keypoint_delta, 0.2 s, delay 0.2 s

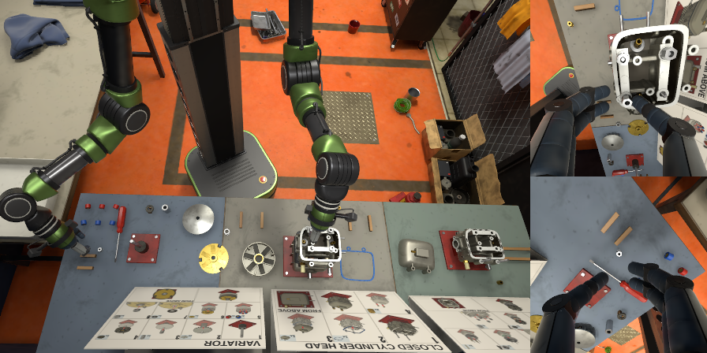R -521 950 190, 0 100 0, -74 0 67, 25, tips 0 -22 145, 12 20 147, -12 20 147. L 172 826 221, 1 100 0, -22 0 -97, 28, tips 0 26 147, 12 -19 147, -12 -19 146. Base. Camera 1080, 4 91 41, 100 -4 0

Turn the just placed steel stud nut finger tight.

R500500500504500497497500503t500500501i500500500m500500500 L496501493501501506498501495t500494499i500500500m500501500 B500500500
